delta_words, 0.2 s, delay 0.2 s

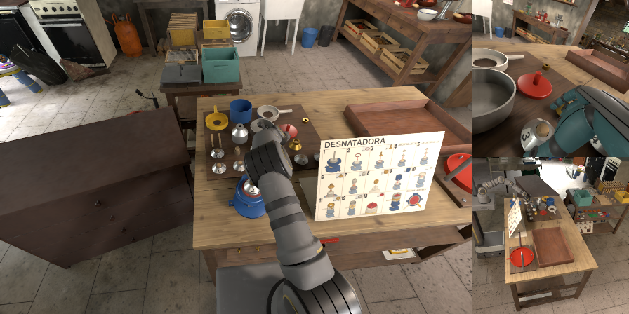R 186 683 686, -18 90 39, 89 -2 46, 49, tips 12 -3 104, 12 81 105, 5 36 62. Base. Head -6 49. Camera 741, 0 75 66, 100 0 0

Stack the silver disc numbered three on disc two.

R right 1 down 10 tipaway 0 open 1t500500500i500500500m500500500 B500500500
